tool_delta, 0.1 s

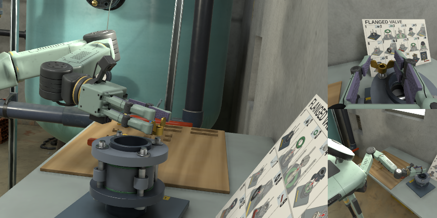R -3 186 815, 87 14 -48, -49 0 -87, 52. Base. Camera 376, 2 20 98, 100 -8 0

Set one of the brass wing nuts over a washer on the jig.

R496500502500501500490 B500500500
